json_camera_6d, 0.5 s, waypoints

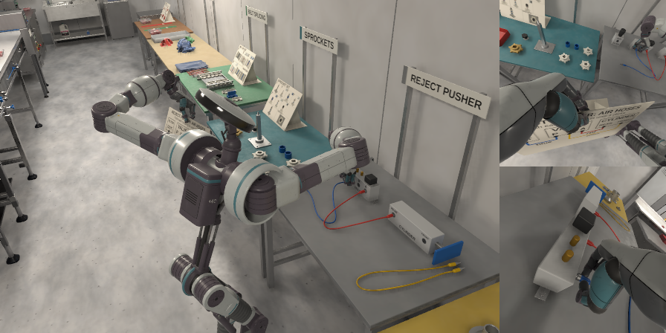R 513 90 2134, 0 82 57, 28 55 -79, 1, tips 24 42 132, 27 69 134, 9 56 79. L -335 -251 2171, 11 96 -24, -67 -10 -73, 0, tips 22 -48 153, 32 -64 154, 7 -67 154. Base. Camera 1240, -6 -86 -51
{"right": {"position": [0.513, 0.090, 2.134], "rotation": [0.959, -0.159, 0.235, 0.283, 0.549, -0.787], "gripper": 0.001, "thumb": [0.024, 0.042, 0.132], "index": [0.027, 0.069, 0.134], "middle": [0.009, 0.056, 0.079]}, "left": {"position": [-0.335, -0.251, 2.171], "rotation": [0.733, -0.245, -0.635, -0.671, -0.102, -0.735], "gripper": 0.000, "thumb": [0.022, -0.048, 0.153], "index": [0.032, -0.064, 0.154], "middle": [0.007, -0.067, 0.154]}, "base": [0.000, 0.000, 0.000]}

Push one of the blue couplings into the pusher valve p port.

{"right": {"position": [0.517, 0.088, 2.134], "rotation": [0.959, -0.164, 0.231, 0.283, 0.549, -0.786], "gripper": 0.000, "thumb": [0.028, 0.059, 0.124], "index": [0.031, 0.052, 0.124], "middle": [0.009, 0.056, 0.079]}, "left": {"position": [-0.335, -0.252, 2.171], "rotation": [0.734, -0.245, -0.633, -0.670, -0.105, -0.735], "gripper": 0.000, "thumb": [0.031, -0.081, 0.137], "index": [0.028, -0.045, 0.146], "middle": [0.007, -0.052, 0.147]}, "base": [0.000, 0.000, 0.000]}
